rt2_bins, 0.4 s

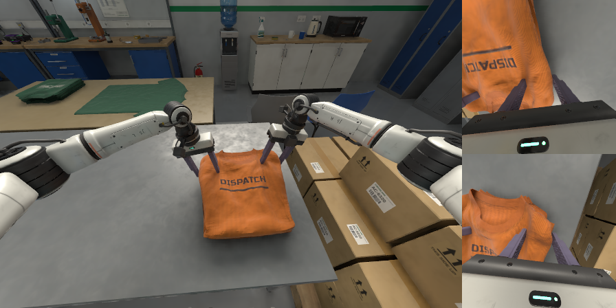R 587 -168 55, -2 23 -97, 8 -97 -23, 67. L 532 92 58, 2 -21 -98, -7 97 -21, 70. Base. Head 0 45. Camera 151 0 532, 71 0 -71, 0 -100 0

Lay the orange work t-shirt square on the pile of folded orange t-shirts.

0 127 133 130 124 128 128 147 128 124 130 130 128 128 142 128 128 128 128 128
